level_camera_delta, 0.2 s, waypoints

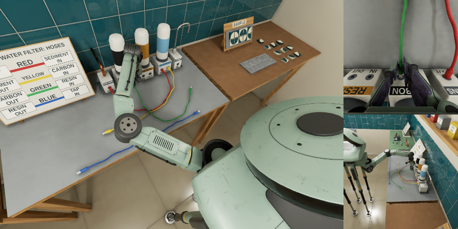R -152 707 665, -9 99 14, -84 0 -54, 14. Base. Camera 1616, 9 83 55, 99 -11 0

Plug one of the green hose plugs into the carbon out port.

R497500506500500500486
